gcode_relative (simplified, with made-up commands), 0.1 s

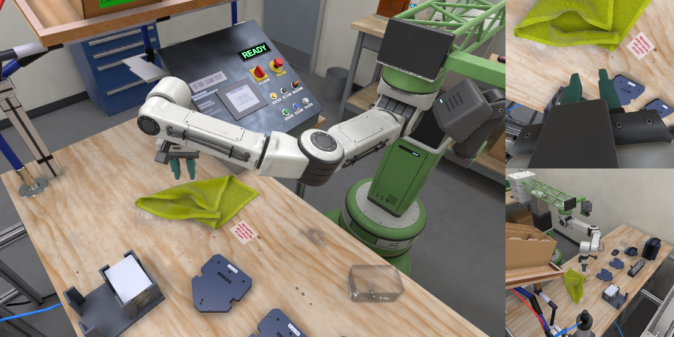R 856 -291 1133, 0 0 -100, -73 68 0, 28. Camera 1117 239 1701, -50 -52 -70, -73 69 1

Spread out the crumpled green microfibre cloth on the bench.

G91 G1 X-2.8 Y1.5 Z-4.9 A0.0 B0.0 C-1.5 S24.8
